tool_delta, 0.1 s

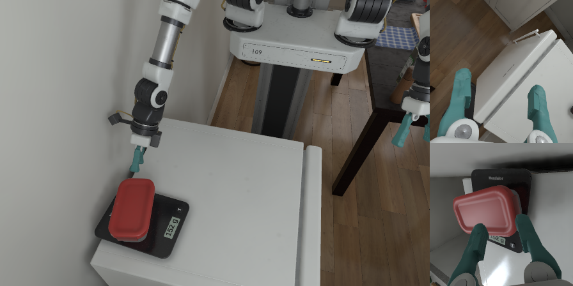R -200 654 492, -26 85 -46, 0 47 88, 35. L 437 497 442, 0 91 -41, -96 -12 -26, 72. Camera 798, 1 76 65, 100 -1 0

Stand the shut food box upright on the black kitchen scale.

R496507445500500500534 L500500500500500500500
